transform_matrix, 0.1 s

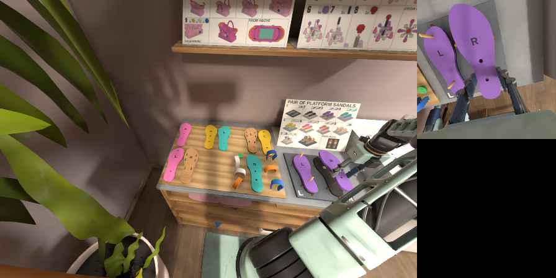R 432 -457 104, 0 0 -100, -1 -100 0, 55. Base. Camera 0 145 714, 69 8 -72, 12 -99 0
matrix: 1.000 -0.012 0.000 0.432 -0.012 -1.000 0.002 -0.457 0.000 -0.002 -1.000 0.104; gripper: 0.055
base: 0.000 0.000 0.000

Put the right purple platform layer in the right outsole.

matrix: 1.000 -0.020 0.002 0.433 -0.020 -1.000 0.001 -0.458 0.002 -0.001 -1.000 0.096; gripper: 0.046
